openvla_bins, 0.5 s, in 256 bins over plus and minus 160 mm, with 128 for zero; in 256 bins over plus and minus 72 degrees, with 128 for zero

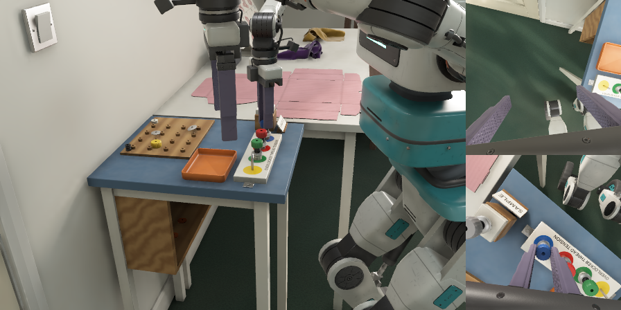R 90 -92 1278, 4 89 45, 29 42 -86, 28. L -14 -66 810, 4 89 45, -12 -44 89, 128. Base. Camera 561, -4 -89 -45

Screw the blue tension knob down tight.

128 128 128 132 222 175 40 128 128 128 128 128 128 255 128 128 128
